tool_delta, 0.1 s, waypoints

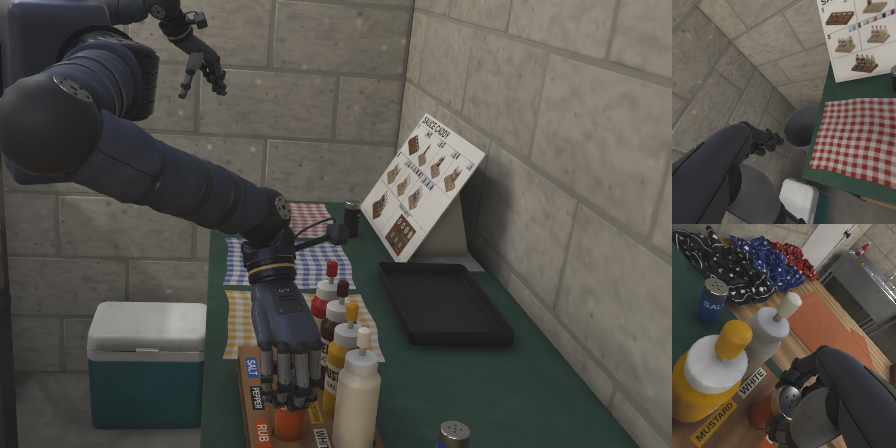R -8 502 807, 0 100 0, 43 0 -90, 31, tips 14 23 124, 21 68 126, 5 69 125, -12 62 122, -28 65 109. L -281 303 1722, 0 100 0, -64 0 -77, 96, tips 15 12 123, 21 -106 124, 4 -106 125, -13 -107 122, -28 -104 102. Base. Camera 605, 3 33 94, 100 -9 0

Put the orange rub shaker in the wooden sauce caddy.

R500500502500500500486t502519495i499487496m500493498r500500500l500500500 L500500500500500500500 B500500500
